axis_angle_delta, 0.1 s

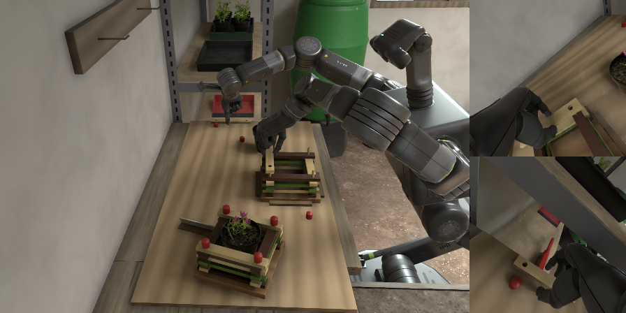R 645 -377 31, 0 0 -100, -2 -100 0, 21, tips 15 22 125, 16 72 126, 7 44 74, -10 40 66, -22 39 60. L 503 26 126, 0 1 -100, -100 2 0, 8, tips 15 -32 124, 16 -63 126, 6 -45 63, -10 -42 56, -22 -42 50. Base. Camera 564 981 709, 4 -85 -53, -100 -3 -2

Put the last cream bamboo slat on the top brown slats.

right position: -0.1 -0.1 -0.6; rotation: 0.59 0.80 -0.09 0.2; gripper: 2.1; thumb: 0.0 0.0 0.0; middle: 0.0 0.0 0.0; ring: 0.0 0.0 0.0; little: 0.0 0.1 -0.1
left position: -0.1 0.1 -0.7; gripper: 0.0; thumb: 0.2 -1.6 -0.5; index: 0.3 1.7 -0.6; middle: 0.0 0.1 0.1; ring: 0.0 0.0 0.0; little: 0.0 0.0 0.0
base: 0.0 0.0 0.0
